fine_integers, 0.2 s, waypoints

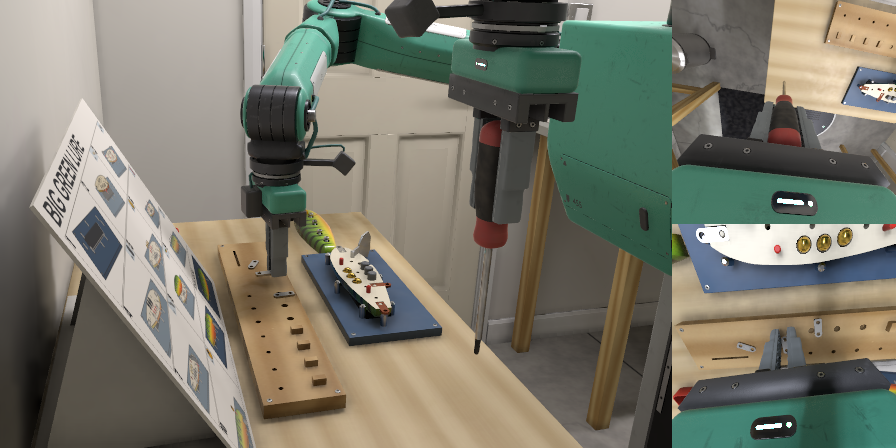R 594 -93 24, 0 1 -100, -11 99 1, 9. L 486 277 230, -1 0 -100, 0 -100 0, 29. Base. Camera 747 725 387, -26 -90 -34, -96 27 3
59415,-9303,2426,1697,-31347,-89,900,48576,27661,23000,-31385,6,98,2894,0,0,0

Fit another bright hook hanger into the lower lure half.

59349,-9333,3719,1699,-31350,-88,647,48558,27671,23030,-31387,6,100,1867,-2,2,2
